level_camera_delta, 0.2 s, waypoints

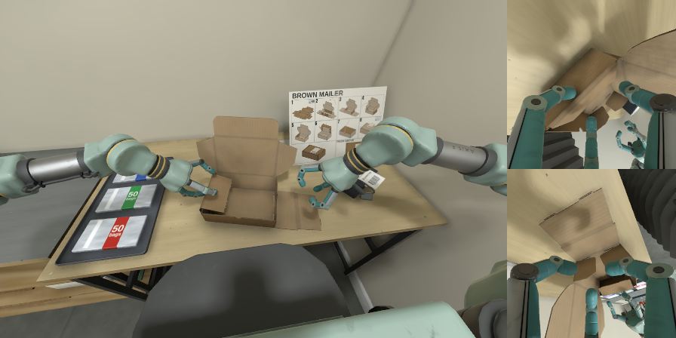R 167 414 306, -46 88 12, -80 -35 -49, 44, tips 0 -30 133, 26 15 132, -26 15 132. L -147 433 341, 59 78 23, 10 -35 93, 68, tips 0 54 147, 31 -18 147, -31 -18 147. Base. Camera 528, 0 72 70, 100 0 0

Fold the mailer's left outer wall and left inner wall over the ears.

R495497502508487506499t500500500i500500500m500500500 L510515498504499504499t500500500i500500500m500500500 B500500500
